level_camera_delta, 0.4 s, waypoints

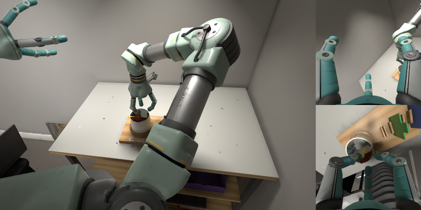R -97 492 538, -1 100 3, 35 3 -94, 36, tips 0 -26 147, 23 14 146, -22 12 146. L -324 145 500, 66 7 74, 74 3 -67, 142, tips 0 82 147, 71 -41 147, -71 -41 147. Camera 672, -4 66 75, 100 6 0

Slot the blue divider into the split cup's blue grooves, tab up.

R620500490499438498501t500500500i500499500m499500500 L501500500500500500500
